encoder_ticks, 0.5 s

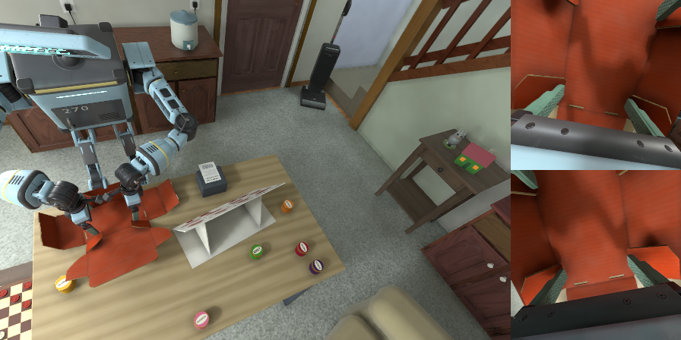R joints 99 27 -83 86 79 -82 -35, 545 -98 41, -1 13 -99, 100 7 0, 110. L joints 101 21 -86 85 79 -80 -23, 538 51 42, 1 -14 -99, -100 -6 0, 110. Torso joints 403. Base. Camera 1197 115 1075, -49 40 -78, 44 88 17
3179,2350,1108,3030,2943,1115,1649,110,3203,2286,1071,3017,2944,1140,1789,110,403,0,0,2048

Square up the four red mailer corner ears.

3193,2368,1123,3048,2959,1091,1648,110,3216,2305,1086,3039,2960,1117,1791,110,404,0,0,2048
